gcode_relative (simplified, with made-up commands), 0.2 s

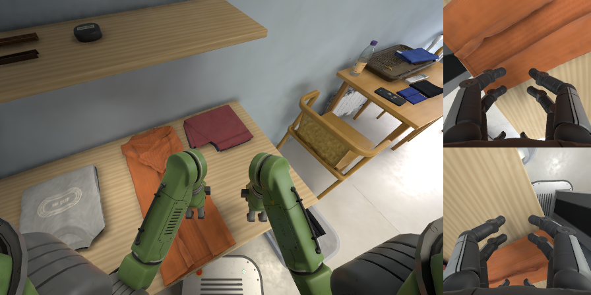R 307 -110 120, 0 0 -100, -100 1 0, 38, tips 18 -27 147, 18 27 146, -18 27 147, -18 -27 146. L 314 81 120, -1 0 -100, 100 0 -1, 38, tips 18 27 146, 18 -27 147, -18 -27 147, -18 27 147. Base. Head 0 54. Camera 104 0 750, 58 0 -81, 0 -100 0

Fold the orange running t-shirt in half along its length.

T1 G91 G1 X0.8 Y0.4 Z-0.2 A0.0 B0.0 C0.0 S38.3
T2 G91 G1 X0.6 Y0.4 Z-0.3
M100 (base) -3.1 -4.0 3.3
